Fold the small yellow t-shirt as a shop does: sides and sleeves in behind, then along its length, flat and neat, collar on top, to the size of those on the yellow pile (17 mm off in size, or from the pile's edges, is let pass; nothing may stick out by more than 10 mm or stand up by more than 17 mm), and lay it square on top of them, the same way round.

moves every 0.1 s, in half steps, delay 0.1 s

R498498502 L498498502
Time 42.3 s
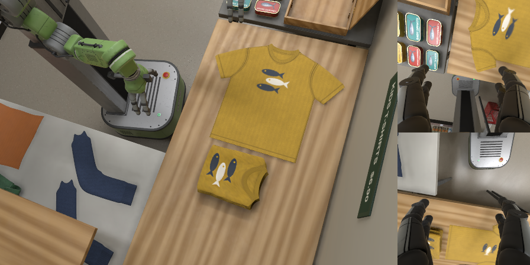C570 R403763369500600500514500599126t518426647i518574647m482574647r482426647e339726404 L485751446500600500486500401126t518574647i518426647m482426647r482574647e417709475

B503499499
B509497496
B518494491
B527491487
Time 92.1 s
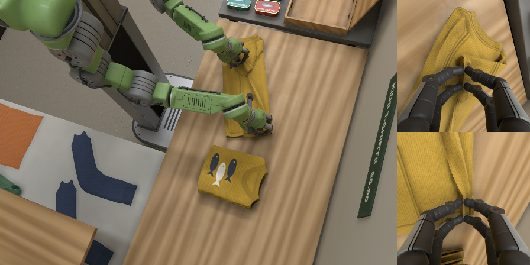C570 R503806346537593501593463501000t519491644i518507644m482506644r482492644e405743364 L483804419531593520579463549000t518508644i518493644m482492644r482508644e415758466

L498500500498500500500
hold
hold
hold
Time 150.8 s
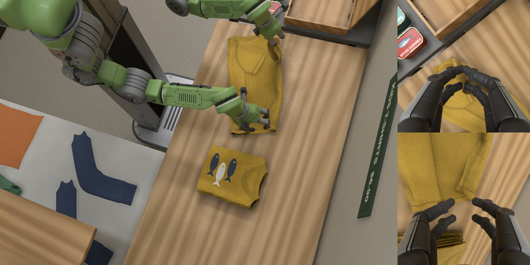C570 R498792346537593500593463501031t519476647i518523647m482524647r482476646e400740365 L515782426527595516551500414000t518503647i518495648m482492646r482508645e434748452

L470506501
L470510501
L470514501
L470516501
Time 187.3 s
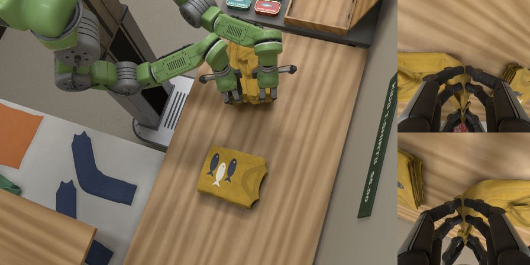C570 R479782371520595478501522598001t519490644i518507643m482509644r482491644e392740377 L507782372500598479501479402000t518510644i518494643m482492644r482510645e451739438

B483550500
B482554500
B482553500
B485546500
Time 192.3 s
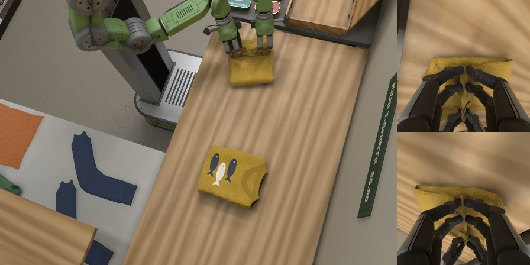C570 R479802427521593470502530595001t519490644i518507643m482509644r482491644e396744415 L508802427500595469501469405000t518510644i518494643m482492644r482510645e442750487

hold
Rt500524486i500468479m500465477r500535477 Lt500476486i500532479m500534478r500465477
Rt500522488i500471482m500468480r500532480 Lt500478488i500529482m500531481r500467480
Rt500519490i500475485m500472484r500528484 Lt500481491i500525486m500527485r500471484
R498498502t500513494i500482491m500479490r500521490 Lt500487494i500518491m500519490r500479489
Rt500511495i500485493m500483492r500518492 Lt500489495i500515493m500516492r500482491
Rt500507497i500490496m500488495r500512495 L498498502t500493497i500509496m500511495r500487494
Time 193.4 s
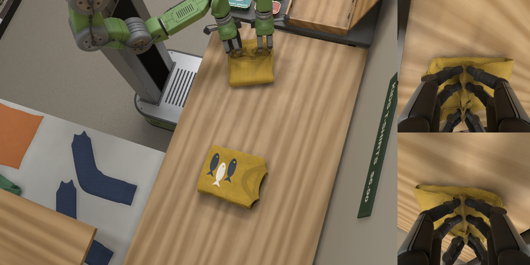C570 R479802427521593469502531595011t519486646i518513646m482513646r482487646e396744415 L508802428500595469501469405011t518514646i518487646m482487646r482514646e442750487

R498498502t500496501i500506501m500505501r500495501 Lt500504501i500494501m500494501r500505501
Rt500497500 L498498502t500503500
R498498502i500501500 L498496502r500502500
R498496502t500497500i500503500m500503500r500496500 L498496502t500503500i500497500m500497500r500504500
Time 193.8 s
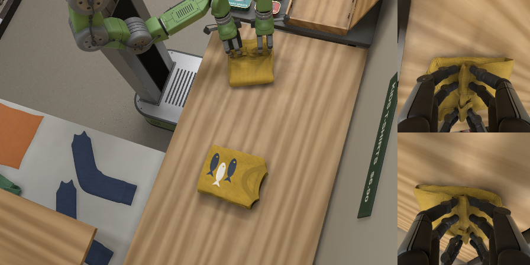C570 R479802428521593469502531595021t519481647i518519647m482518647r482482647e396744415 L508802428500595469501469405021t518519647i518481647m482481647r482518647e442750488

R498496504t500498500i500502500m500502500r500498500 L498496504i500498500m500498500r500503500
R498496504t500495500i500505500m500505500r500495500 L498496504t500505500i500495500m500496500r500505500
R500494504t500498500i500502500m500502500r500498500 L498494504t500502500i500498500m500498500r500502500
R500488502502500500500t500496500i500504500m500505500r500495500 L498490502t500504500i500496500m500496500r500504500
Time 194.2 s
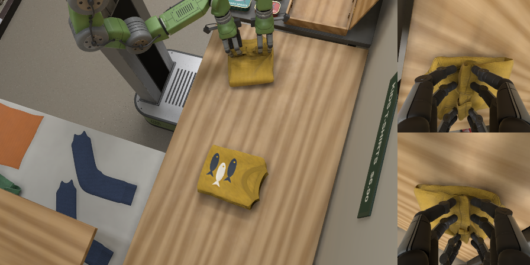C570 R480801428521593469502531595029t519477647i518522647m482522647r482478647e396743415 L508801429500595469501469405029t518523647i518478647m482478647r482522647e442750488

R498484502t500499500i500502500m500502500r500498500 L500484502502500500500t500502500r500502500
R498478502502500500500t500497500i500503500m500504500r500497500 L500476500t500503500i500497500m500497500r500503500
R500472500504500500500m500502500 L498472500504500500500i500498500
R500474500504500500500i500502500r500498500 L498476500504500500500i500498500m500498500r500502500
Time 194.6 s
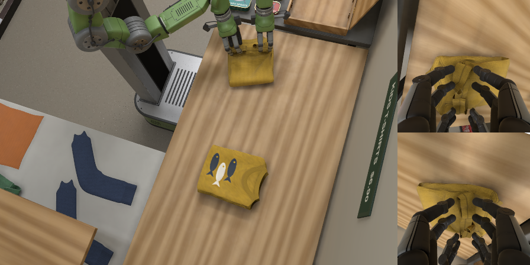C570 R480797429521594472502529596034t519475647i518525647m482526647r482475647e396742415 L508797429500596471501471404035t518526647i518475647m482475647r482525647e443749487

R498482500502500500500 L498480500504500500500
R498490500502500500500
hold
hold
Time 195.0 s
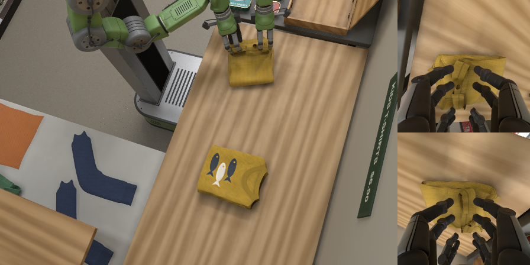C570 R480794428521594473502527596036t519474647i518526647m482526647r482474647e396742415 L508794429500596473501473404036t518526647i518473647m482473647r482526647e444748486

hold
hold
R500498500504498502500 L500498500504500500500
R502496498508498504500 L502496500510498500500
R504494496514496506500 L502494498514496502500
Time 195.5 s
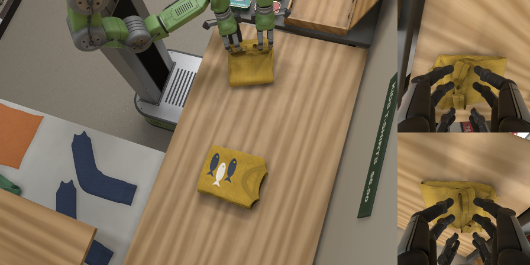C570 R480794428519595477500523597036t519474647i518526647m482526647r482474647e397741414 L508794429500597477502477403037t518526647i518473647m482473647r482526647e445747485

R504496494518494507500 L504494498518496501500
R506494492522494509500 L506494498524496501500
R508494492524494509500 L506494498526494501500
R508494492526494509500 L506492496526494501500
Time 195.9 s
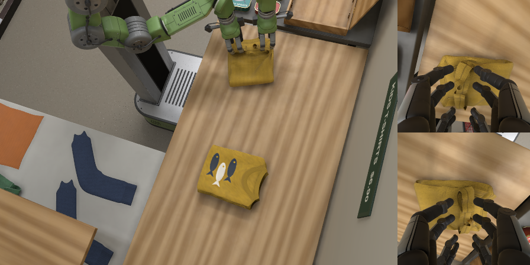C570 R482793427514599492495509600036t519474647i518526647m482526647r482474647e399740413 L510793429500600492506492400037t518526647i518473647m482473647r482526647e449744480

R506494492526492511500 L506492498526496501500
R506494492524492511500 L506494498526496501500
R508494492524494511500 L506494498526494501500
R508494492526494511500 L506494498526494501500
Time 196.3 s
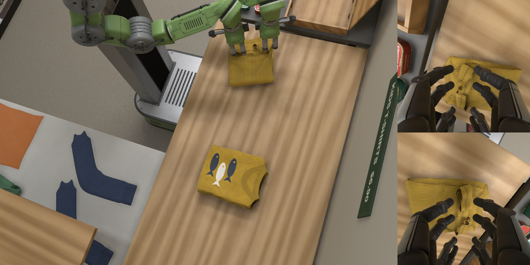C570 R483792426505599514490486599036t519474647i518526647m482526647r482474647e403739411 L512792429498599514510514402037t518526647i518473647m482473647r482526647e454738472

R508494494526494509500 L506494498526494503500
R506494494522494509500 L506494500524496501500
R506494494520494507500 L504494500520496501500i500501500m500501500r500499500
R504496496516494505500 L502496500516496501500
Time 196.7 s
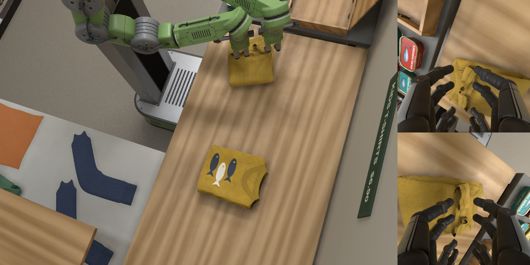C570 R485791425498596529487471595036t519474647i518526647m482526647r482474647e409736409 L513792429495596529513529405036t518526647i518473647m482473647r482526647e459731464

R500498498510496506500 L502496500512498500500
R500498500
R500498500502500500500 L498498502502500500500
R498498502
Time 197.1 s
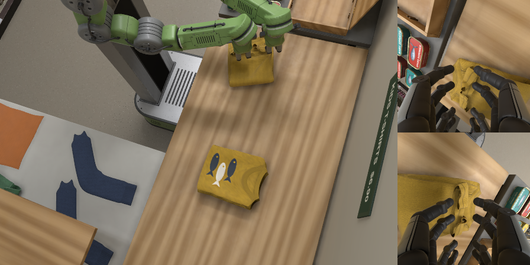C570 R485791425495594534486466593036t519474647i518526647m482526647r482474647e411736408 L513791429495594534514535407036t518526647i518474647m482474647r482526647e461728461

hold
B500499499
L498498502 B504491491
B509478478
